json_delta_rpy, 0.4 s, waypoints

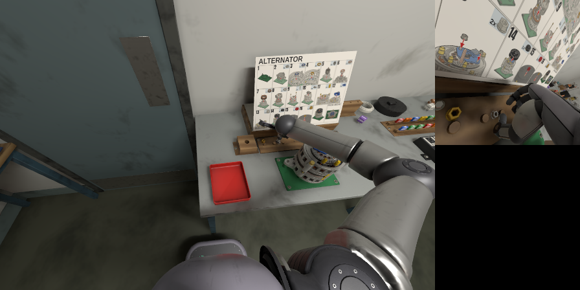R 537 -341 40, 0 0 -100, 65 -76 0, 11, tips 14 23 90, 14 57 92, 6 36 62, -8 34 56. Base. Head -6 54. Camera 123 -9 611, 58 -6 -81, -10 -100 0

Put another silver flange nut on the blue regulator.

{"arm": {"position": {"x": -2.0, "y": -1.2, "z": -34.8}, "rotation": {"roll": -0.3, "pitch": 0.0, "yaw": -3.3}, "thumb": {"thumb_x": -0.1, "thumb_y": -0.2, "thumb_z": 0.0}, "index": {"index_x": 0.0, "index_y": 0.1, "index_z": 0.0}, "middle": {"middle_x": 0.0, "middle_y": -0.2, "middle_z": -0.6}, "ring": {"ring_x": 0.0, "ring_y": 0.0, "ring_z": 0.1}}}
